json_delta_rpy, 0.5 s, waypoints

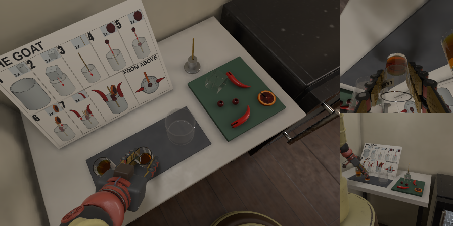R 505 357 38, 53 -26 -81, 43 90 -1, 45. Camera 366 274 610, 41 -3 -91, -21 -97 -7

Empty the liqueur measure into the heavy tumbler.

{"arm": {"position": {"x": -0.5, "y": 0.3, "z": 0.9}, "rotation": {"roll": 0.4, "pitch": 0.4, "yaw": 0.1}, "grip": 0.28}}
